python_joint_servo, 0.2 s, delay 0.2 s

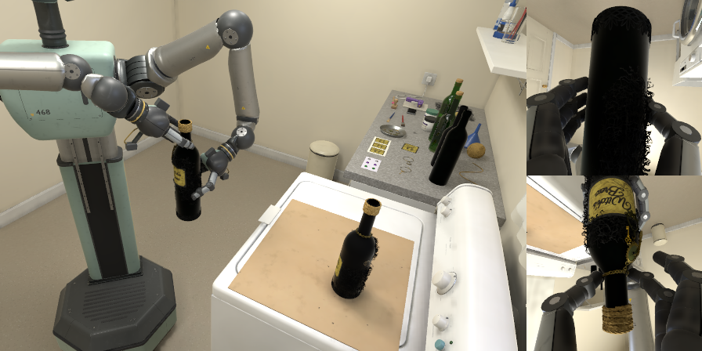R joints 111 -2 -92 94 -33 22 9, 358 322 295, -23 71 -67, -95 -31 0, 33, tips 0 -25 144, 23 58 147, 0 26 149, -23 58 147. L joints 140 40 127 126 69 34 -19, 352 326 135, 35 -81 -48, 92 40 -1, 67, tips 0 45 145, 23 -39 147, 0 -40 147, -23 -36 146. Torso joints 783. Camera 1198 233 731, -78 31 -54, 31 95 8
right.servo_j([1.941, -0.035, -1.609, 1.646, -0.582, 0.377, 0.151])
right.gripper.move(0.033)
right.move_thumb(0.000, -0.025, 0.144)
right.move_index(0.023, 0.058, 0.147)
right.move_middle(0.000, 0.026, 0.149)
right.move_ring(-0.023, 0.058, 0.147)
left.servo_j([2.448, 0.693, 2.210, 2.192, 1.200, 0.591, -0.324])
left.gripper.move(0.067)
left.move_thumb(0.000, 0.045, 0.145)
left.move_index(0.023, -0.039, 0.147)
left.move_middle(0.000, -0.040, 0.147)
left.move_ring(-0.023, -0.036, 0.146)
torso.move(0.783)

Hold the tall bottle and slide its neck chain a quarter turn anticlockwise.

right.servo_j([1.941, -0.111, -1.668, 1.435, -0.544, 0.712, -0.105])
right.gripper.move(0.017)
right.move_thumb(0.000, -0.023, 0.144)
right.move_middle(0.000, 0.022, 0.148)
left.servo_j([2.450, 0.693, 2.207, 2.193, 1.203, 0.592, -0.329])
left.gripper.move(0.052)
left.move_thumb(0.000, 0.021, 0.141)
left.move_index(0.023, -0.024, 0.145)
left.move_middle(0.000, -0.024, 0.145)
left.move_ring(-0.023, -0.025, 0.145)
